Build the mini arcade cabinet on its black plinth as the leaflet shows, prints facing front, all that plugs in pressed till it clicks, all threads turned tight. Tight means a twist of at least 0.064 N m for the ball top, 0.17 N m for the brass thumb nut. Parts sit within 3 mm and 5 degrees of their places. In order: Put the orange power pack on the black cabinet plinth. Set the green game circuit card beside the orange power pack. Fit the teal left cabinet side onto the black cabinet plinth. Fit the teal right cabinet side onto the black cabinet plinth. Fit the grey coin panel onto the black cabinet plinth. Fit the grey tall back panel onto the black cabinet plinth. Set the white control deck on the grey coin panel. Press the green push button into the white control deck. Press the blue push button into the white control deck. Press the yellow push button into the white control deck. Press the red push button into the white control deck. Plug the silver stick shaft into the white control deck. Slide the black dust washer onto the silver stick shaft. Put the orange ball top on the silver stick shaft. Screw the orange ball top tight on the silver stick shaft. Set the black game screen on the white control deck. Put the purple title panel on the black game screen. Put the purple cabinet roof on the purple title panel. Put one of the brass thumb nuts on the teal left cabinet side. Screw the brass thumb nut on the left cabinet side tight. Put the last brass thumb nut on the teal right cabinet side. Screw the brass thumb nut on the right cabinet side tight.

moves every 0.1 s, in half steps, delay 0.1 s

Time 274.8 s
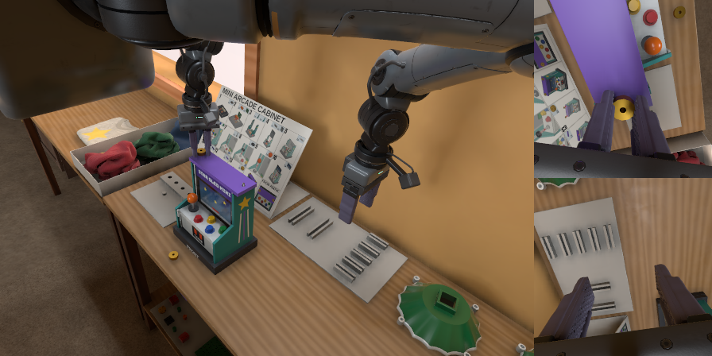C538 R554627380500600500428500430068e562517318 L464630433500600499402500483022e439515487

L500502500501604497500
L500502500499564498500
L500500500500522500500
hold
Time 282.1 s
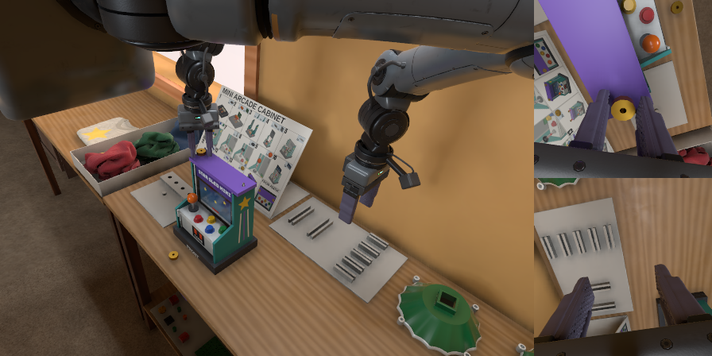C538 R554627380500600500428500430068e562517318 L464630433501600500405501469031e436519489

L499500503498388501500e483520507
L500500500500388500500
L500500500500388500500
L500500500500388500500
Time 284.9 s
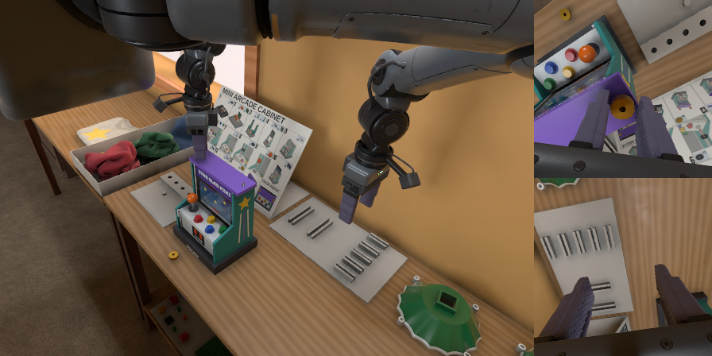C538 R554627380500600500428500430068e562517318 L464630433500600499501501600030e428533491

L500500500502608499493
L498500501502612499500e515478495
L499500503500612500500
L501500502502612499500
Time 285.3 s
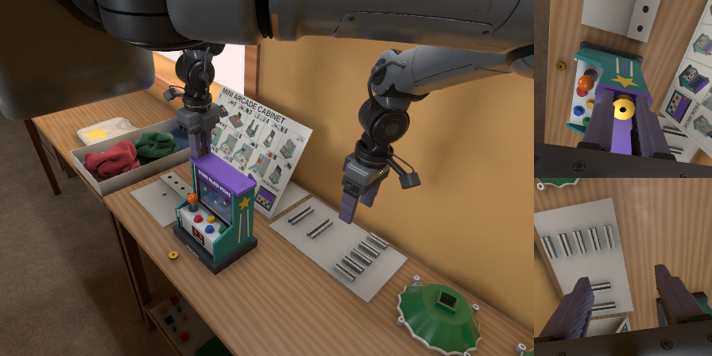C538 R554627380500600500428500430068e562517318 L464630433500600499567500574023e430529491

L501500502502612499493e516476497
L501500502502612499504
L501500502501612497500
L501500502501614497500e515474493
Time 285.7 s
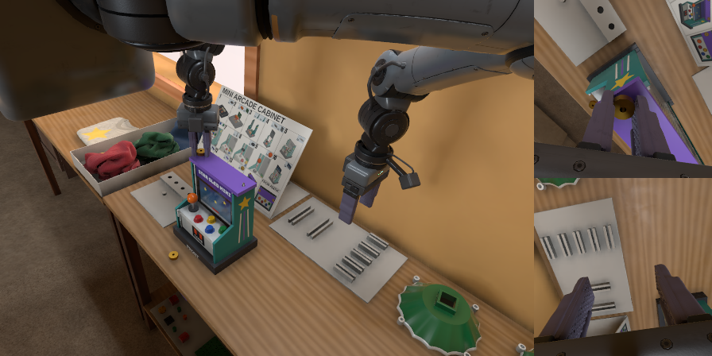C538 R554627379500600500428500430068e562517318 L464630433500600499599500487022e433524490

L501500502501614497500
L501500502501612497500
L500500500501612497500e516474491
L500500500502612499500
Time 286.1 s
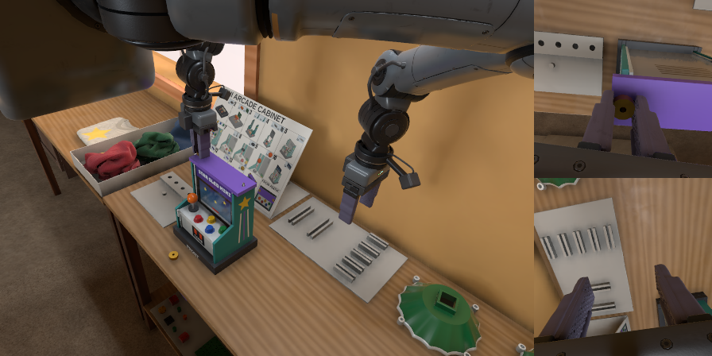C538 R554627379500600500428500430068e562517318 L464630433500600499554499416022e436519489

L500500500502612499500e508494498
L500500500500612500500
L502500499500612500500
L500500500499612498500
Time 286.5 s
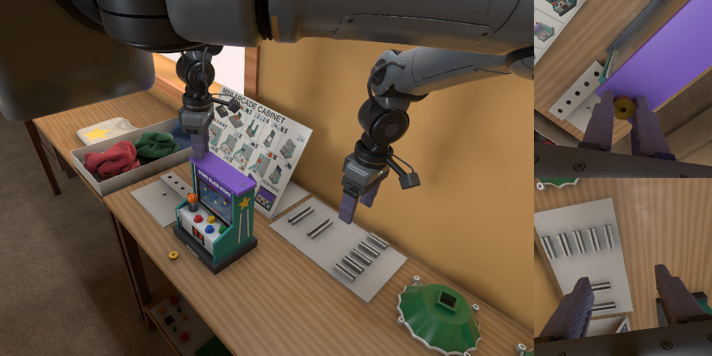C538 R554627380500600500428500430068e562517318 L464630433500600500470500404022e439516487

L500500500499614498500
L500500500501612497500e488518510
L500500500501612497500
L500500500500612500500
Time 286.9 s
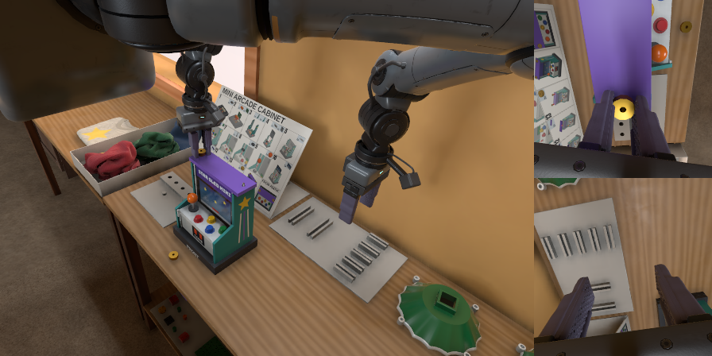C538 R554627380500600500428500430068e562517318 L464630433501600499413500451022e439515487

L500500500502612499500e495512506
L500500500501604497500
L500500500500564500500
L500500500500522500500
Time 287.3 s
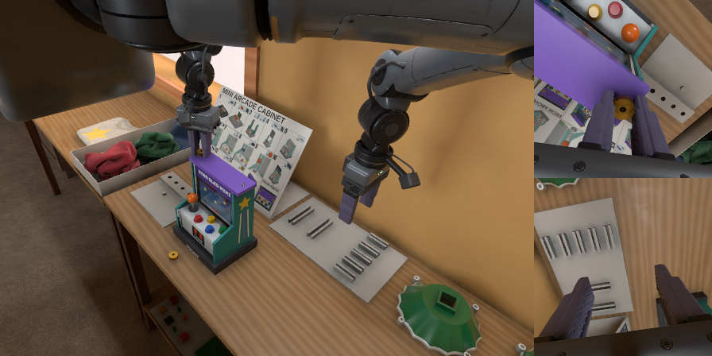C538 R554627380500600500428500430068e562517318 L464630433501600499405501533022e439516487

hold
hold
L500500500500494500510
L500500500500480500509
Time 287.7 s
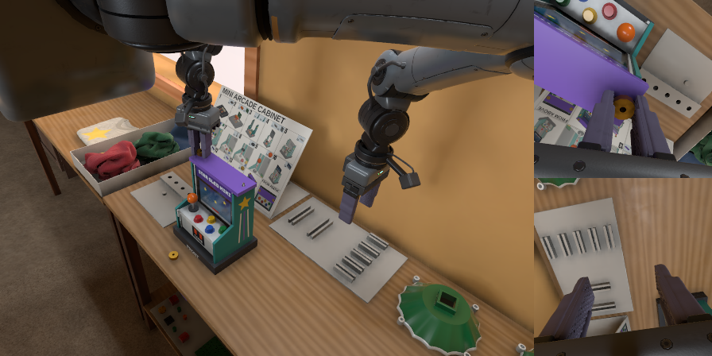C538 R554627380500600500428500430068e562517318 L464630433501600499409501541022e439515487

L500500500500442500500
L500500500500404500500
L500500500498388501500
L502500499498386501500
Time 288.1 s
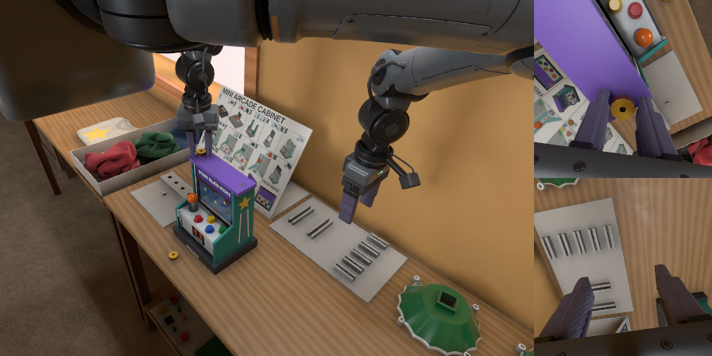C538 R554627380500600500428500430068e562517318 L464630433501600499401501489031e437518488

L500500500500386500500
L500500500501386502500
L500500500501386502500e491518505
L503500501500386500500
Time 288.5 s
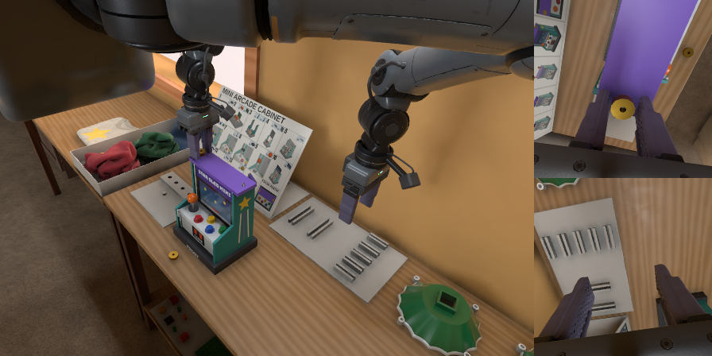C538 R554627379500600500428500430068e562517318 L464630433500600499437500423031e433524490

L500500500500386500500
L498500501500386500500
L500500500500386500500e489518504
L500500500498386501500
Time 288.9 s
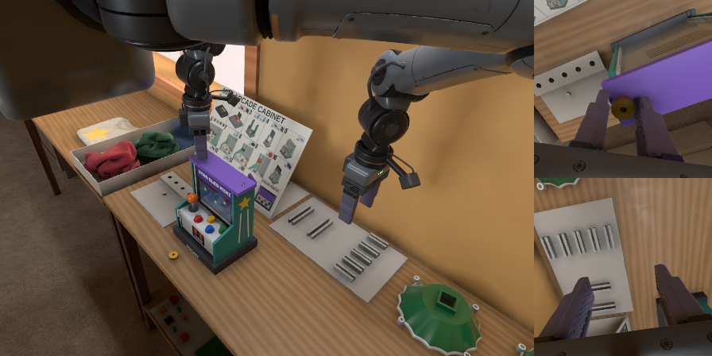C538 R554627380500600500428500430068e562517318 L464630433500600500530500405031e430529491

L500500500498384501500
L498500501501384502500e494516500
L500500500501386502500e508494498
L502500499500394500500e506490500
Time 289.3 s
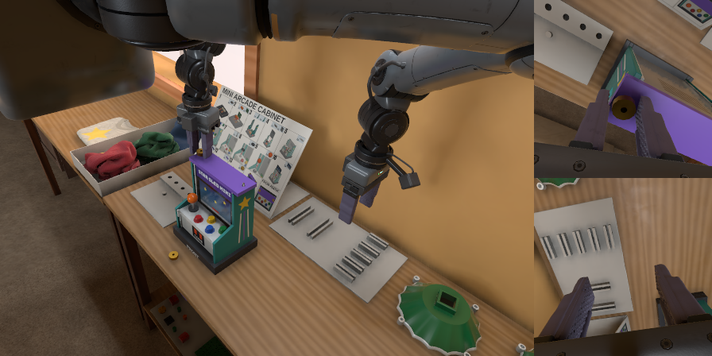C538 R554627380500600500428500430068e562517318 L464630433500600499593500464031e428533491

L500500500500434500500
L498500501
hold
hold
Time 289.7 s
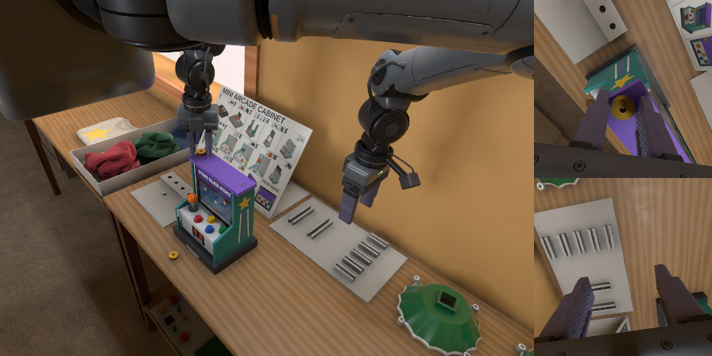C538 R554627380500600500428500430068e562517318 L464630433500600499600500503031e428532491

L500500500500506500493
L500500500500520500500
L500500500500558500500
L502500499500596500500
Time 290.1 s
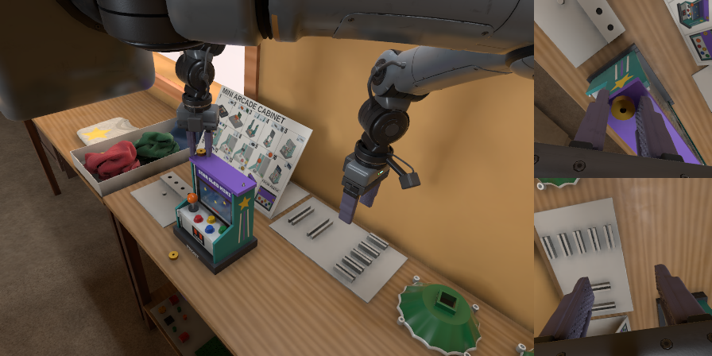C538 R554627380500600500428500430068e562517318 L463630434500600499599500489031e428532491

L502500499500612500500e516474497
L500500500502614499493
L500500500501614497500
L500500500499614498493
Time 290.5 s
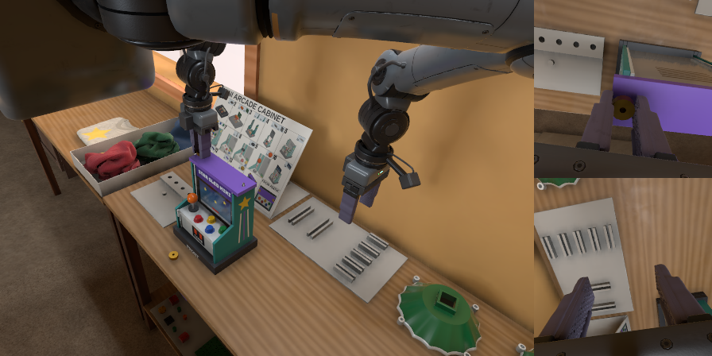C538 R554627380500600500428500430068e562517318 L464630433500600500558500418024e431527491

L500500500500614500500e515478493
L500500500500610500500
L500500500500584500500
L500500500500554500504
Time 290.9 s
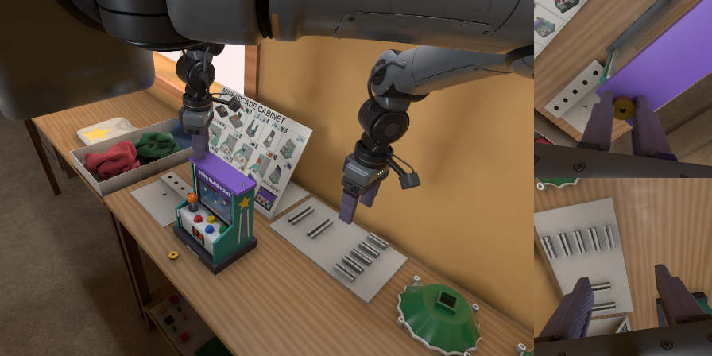C538 R554627380500600500428500430068e562517318 L464630433500600499486499401024e434523490

L500500500500474500500
hold
hold
hold
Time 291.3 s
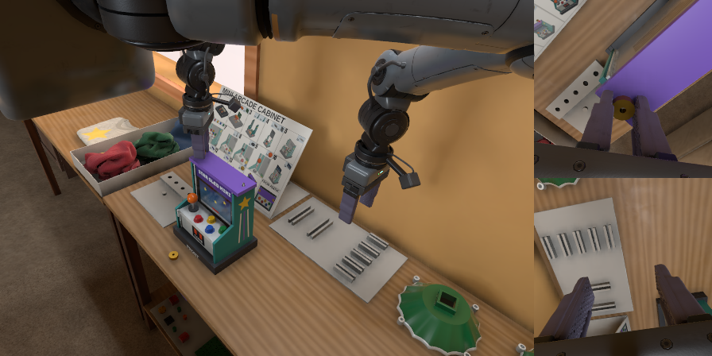C538 R554627380500600500428500430068e562517318 L464630433500600499484499401024e434523490

hold
L500500500500540500500
L500500500500582500500e515476493
L500500500500596500500
L498500501500596500500
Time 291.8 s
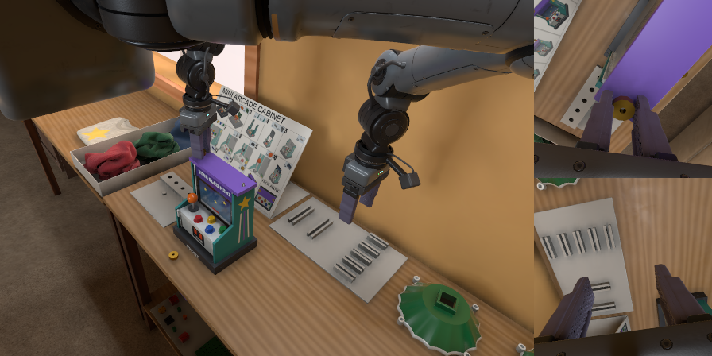C538 R554627379500600500428500430068e562517318 L464630433500600499456499410024e435521489

L498500501501594497500
L500500500501590497500
L500500500500558500500
L500500500
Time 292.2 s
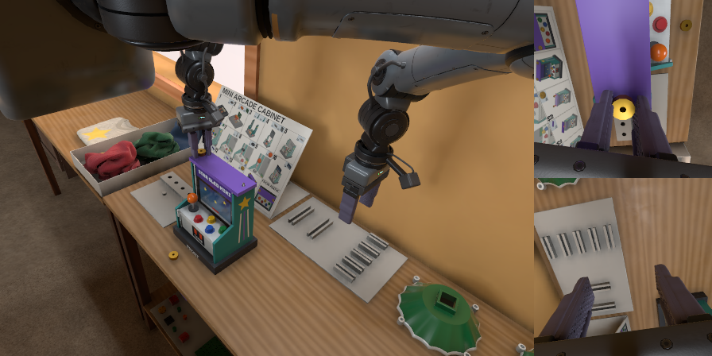C538 R554627380500600500428500430068e562517318 L464630433501600500408501461024e438517488

hold
hold
L500500500500500500510
L500500500500500500507
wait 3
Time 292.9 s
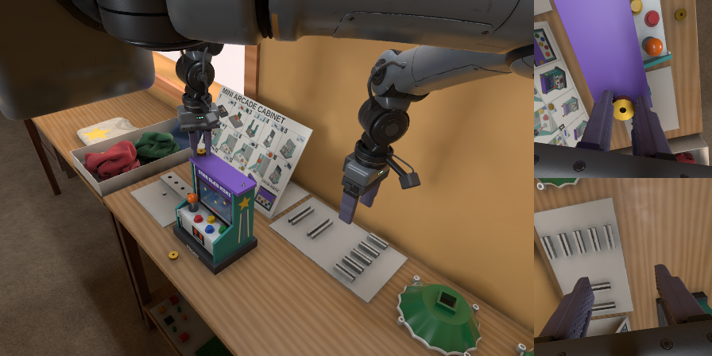C538 R554627380500600500428500430068e562517318 L464630433500600499405500469024e438517488

hold
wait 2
L499472498500498500507
L497448490500496500500
L484458463500484500500e521476485
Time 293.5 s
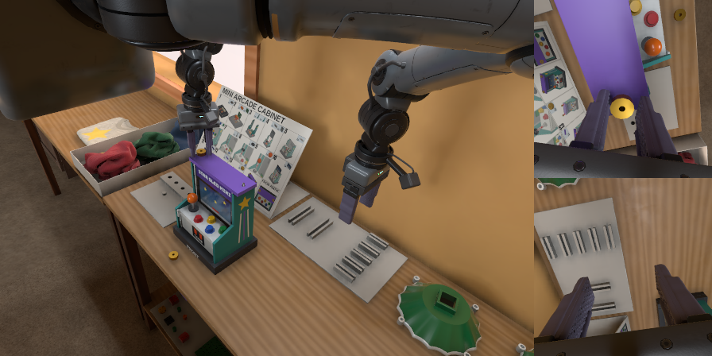C538 R554627379500600500428500430068e562517318 L464628433501600499405500468031e438515488

L470486432500472500500
L464518417500464500500
L463542415501458502500
L466556416500454500500
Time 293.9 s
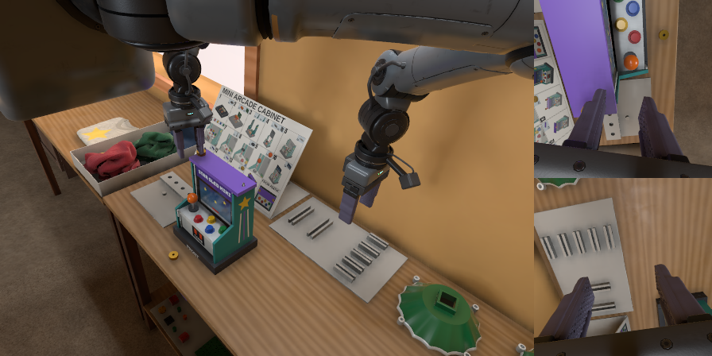C538 R554627380500600500428500430068e562517318 L458624420501600500413500451038e445516483

L467564422500450500500
L468574432500446500500
L474584443500446500500
L481594458500446500500
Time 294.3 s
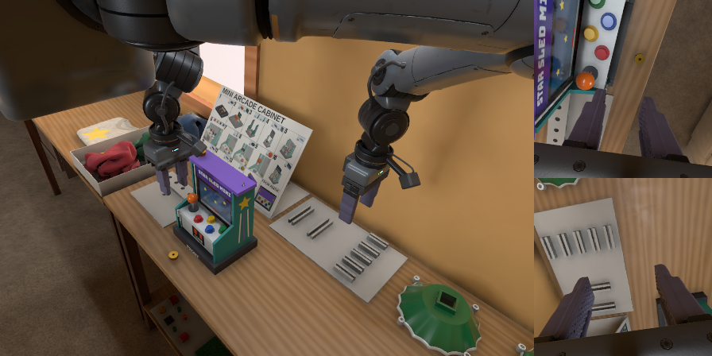C538 R554627380500600500428500430068e562517318 L451638403500600500438500422038e455536469

L489600470500448500500e466600477
L495602483500452500500e432610496
L496602493500456500500e420600500
L496598501500462500500e425580496
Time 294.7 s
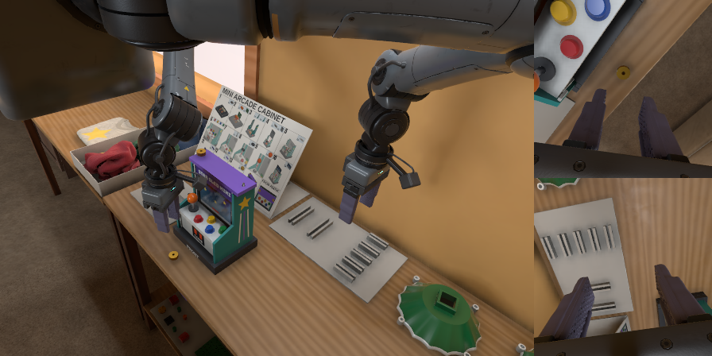C538 R554627379500600500428500430068e562517318 L448661395500600500473500404038e448560464

L501588502499470498500e437562492
L501570502499482498500e462542491
L500550500499490498500e482522491
L503524501
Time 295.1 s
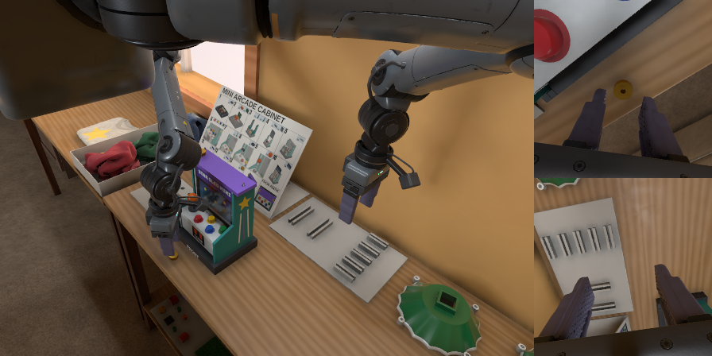C538 R554627380500600500428500430068e562517318 L447680395500600500496500400038e435574461

L501506502500498500500
L500500500
hold
hold
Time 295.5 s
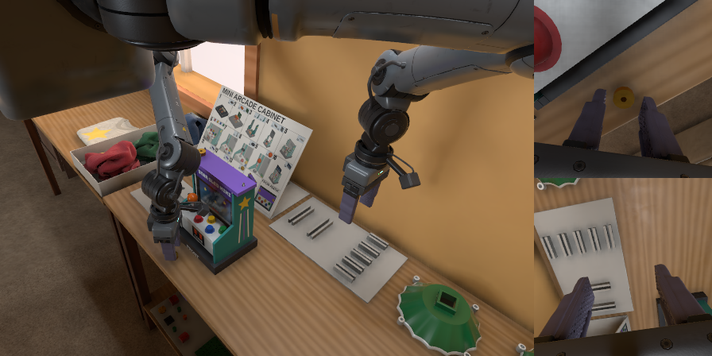C538 R554627380500600500428500430068e562517318 L447684396500600500499500400038e434575461

hold
L502520499e484512497
L502538499e474524491
L498528501e482516495
hold
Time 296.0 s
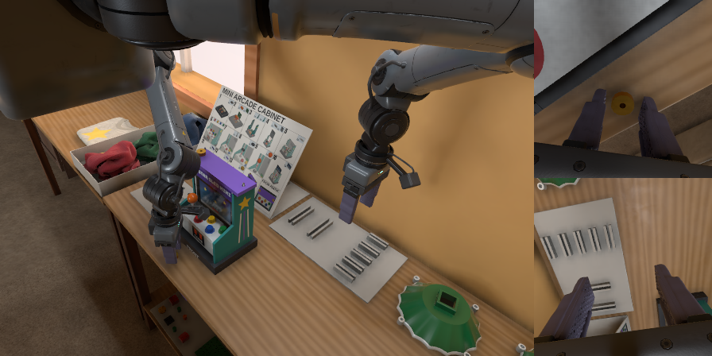C538 R554627380500600500428500430068e562517318 L447688395500600500499500400038e431578459

hold
hold
L500500500498502501462
hold
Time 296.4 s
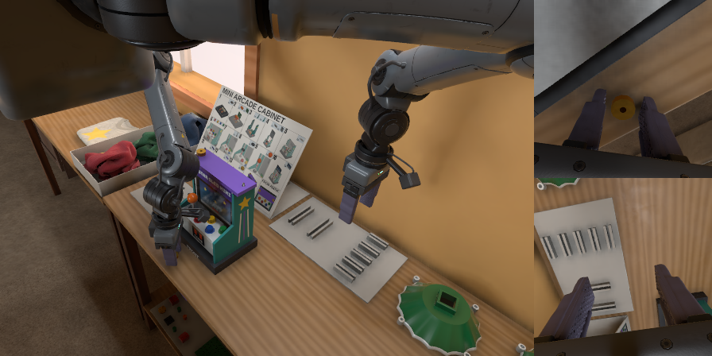C538 R554627380500600500428500430068e562517318 L447689396500600500499500400038e430579459

L500500500500500500500
hold
hold
hold
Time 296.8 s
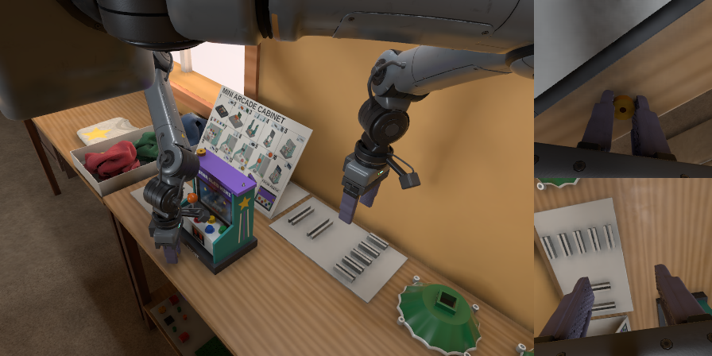C538 R554627380500600500428500430068e562517318 L447689396500600500498500400023e430578459

hold
hold
L500478500
L500454500
L501432502
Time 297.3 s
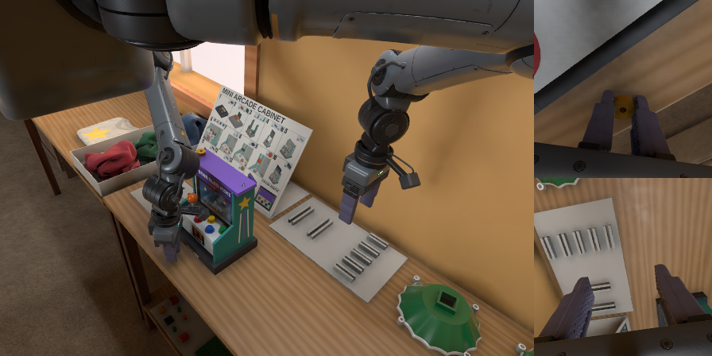C538 R554627379500600500428500430068e562517318 L447685395500600499498499400022e430578460

L500414500500498500500
L500404500
L500398500501498502500e525472513
L504394501e557448507
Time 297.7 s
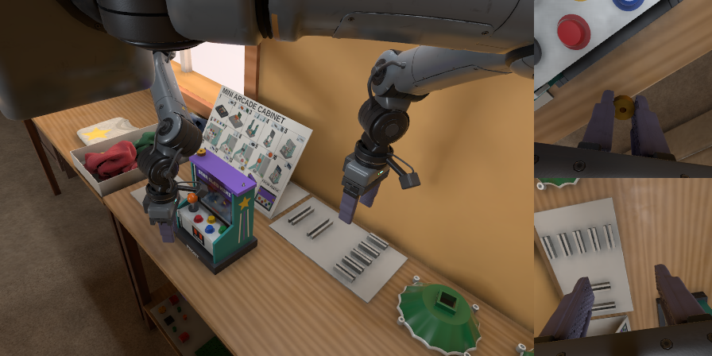C538 R554627380500600500428500430068e562517318 L447666395500600499499499400022e431573465

L509394501502498499500e585418503
L520396504502496499500e598394499
L531402507501496502500e592378494
L551414509e579368490
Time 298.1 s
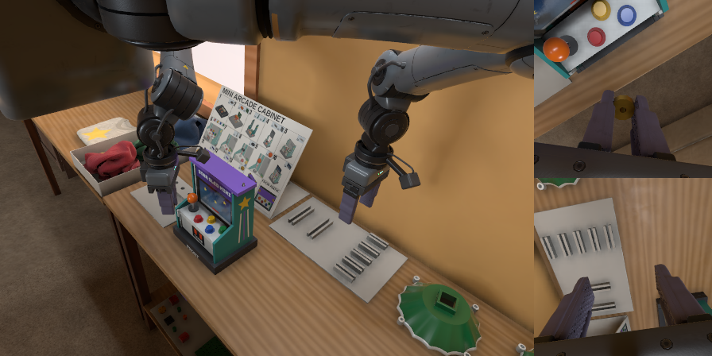C538 R554627379500600500428500430068e562517318 L451642396501600500502500400022e447557467

L571428512501498502500e558372492
L586444513e532404496
L594458513498496501500e513440500
L599466515e506462500
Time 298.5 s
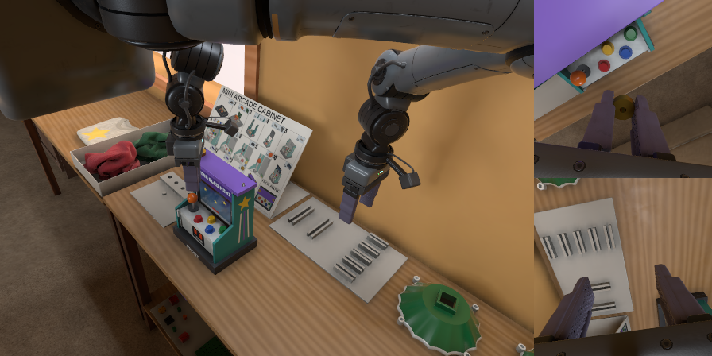C538 R554627380500600500428500430068e562517318 L467628399500600500503500400022e460531465

L600474517500498500500
L592486513
L579496511
L549514508
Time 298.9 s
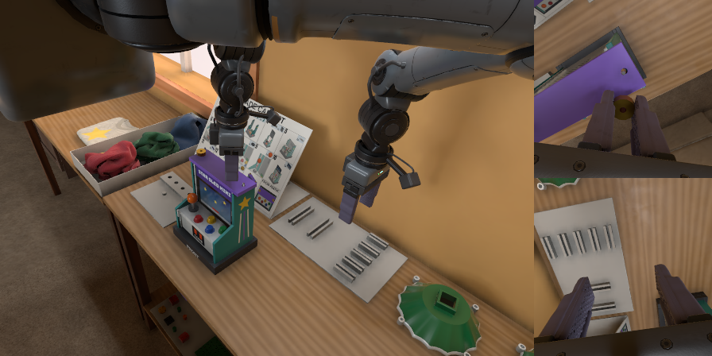C538 R554627380500600500428500430068e562517318 L488623402500600500505500400022e462524464

L520526504
L504520501
hold
hold
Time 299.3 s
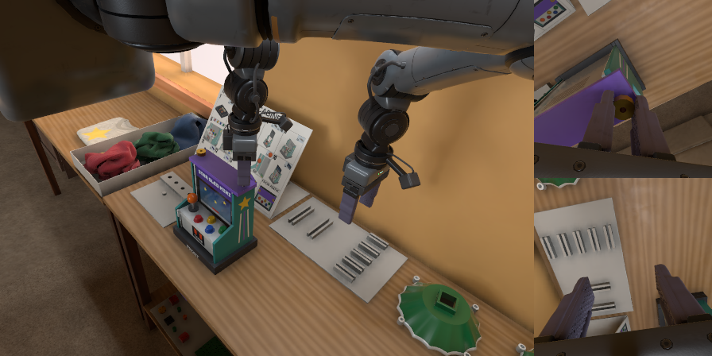C538 R554627380500600500428500430068e562517318 L493627403500600500505500400022e463526462

hold
L498500501
L498502501
L499506503
L500510500
L500510500
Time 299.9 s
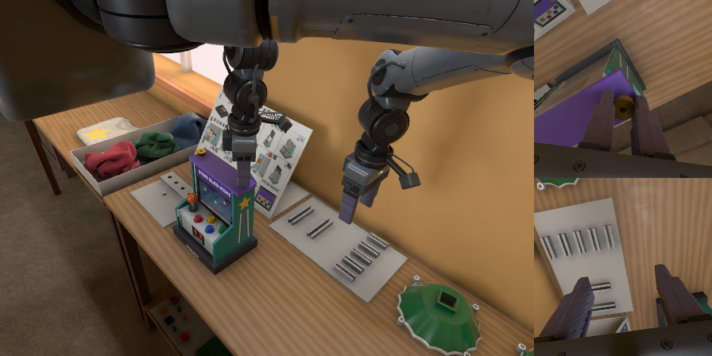C538 R554627380500600500428500430068e562517318 L493627403500600500505500400022e463526462

L500510500
L500506500
hold
hold
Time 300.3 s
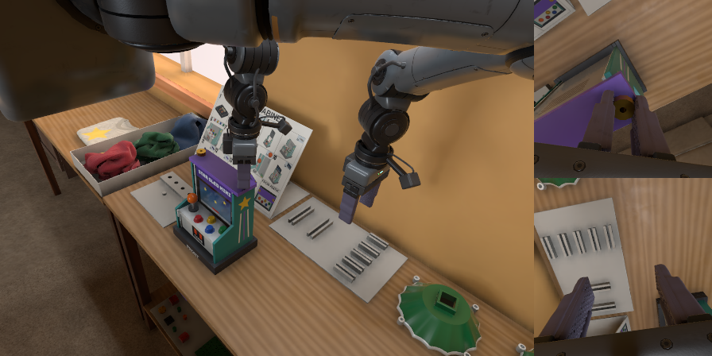C538 R554627380500600500428500430068e562517318 L493629403500600500505500400022e463527462

L497502499500540500505
L499502498500582500500
L499502498500596500500
L499502498500598500500
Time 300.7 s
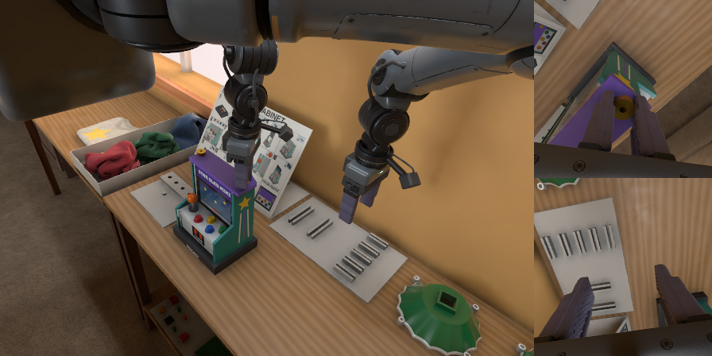C538 R554627380500600500428500430068e562517318 L493629403500600500465500406022e464525461

L499502498500598500500
L499502498500598500500e508478487
L499502498500598500500e504488492
L499502498500596500500
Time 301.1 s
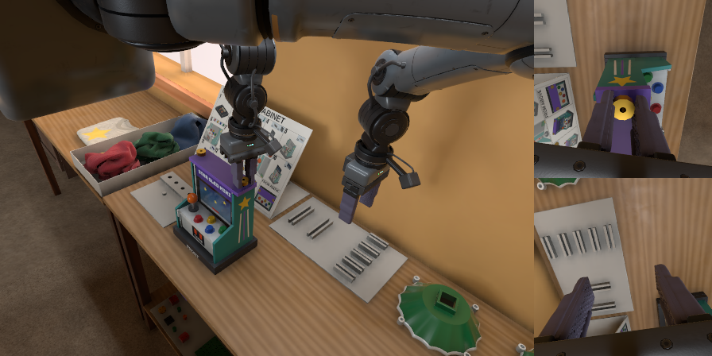C538 R554627380500600500428500430068e562517318 L493629403500600500410500456022e466519458

L500502500500596500500
L500502500500598500500e499512503
L500502500500598500500e495524510
L500502500500590500500
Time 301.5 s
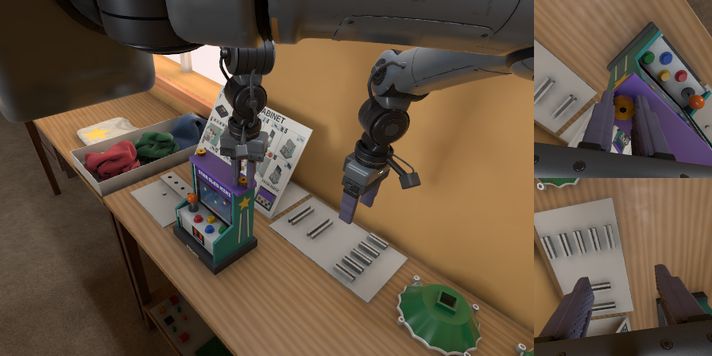C538 R554627380500600500428500430068e562518318 L493629403500600500404500529022e467517457

L500502500500556500500
hold
L500502500500502500500
hold
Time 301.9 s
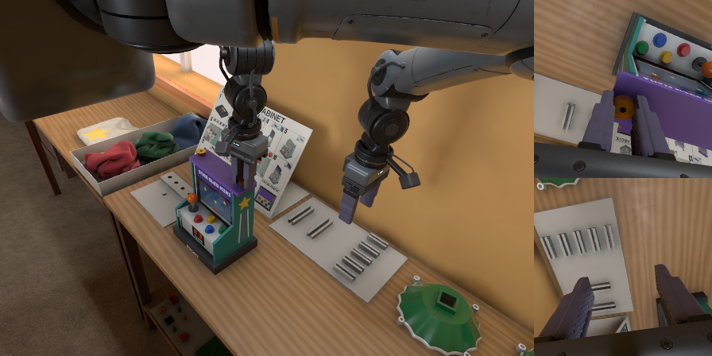C538 R554627380500600500428500430068e562518318 L493629403500600500420500559022e467516457

L500500500500500500500
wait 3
L500500500500492500510
L500502500500478500509
L500502500500442500500
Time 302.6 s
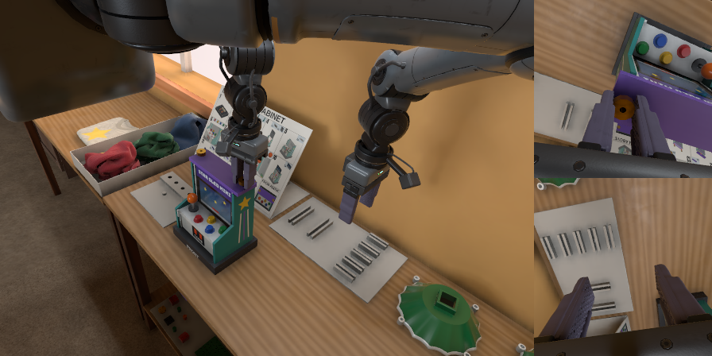C538 R554627380500600500428500430068e562518318 L493629403500600500418500558022e467516457

L500500500500406500500
L500500500500392500500
L500500500500388500500
L499500498500386500500
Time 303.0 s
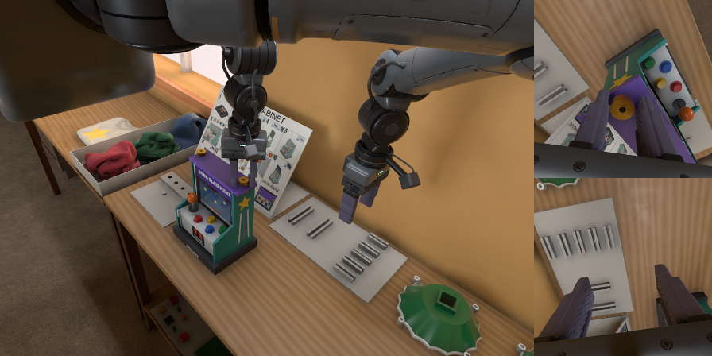C538 R554627380500600500428500430068e562518318 L493629403500600500400500499031e465522460

L500500500500388500500
L500500500500388500500
L500500500500388500500e498508501
L500500500500388500500
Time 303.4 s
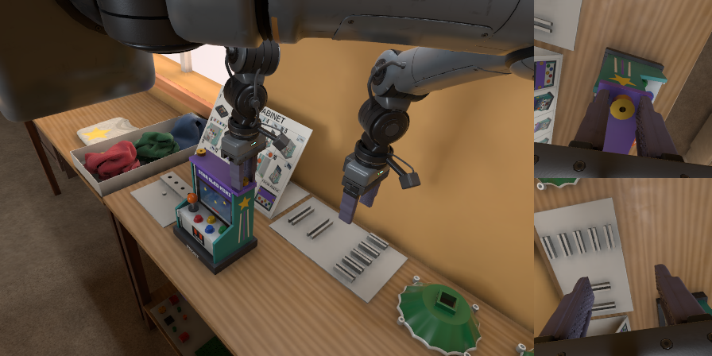C538 R554627380500600500428500430068e562518318 L493629403500600500436500423031e462531463

L502500499502388499500e501500497
L500502500501388502500e501500497
L500500500500388500500e502494499
L499500503500388500500
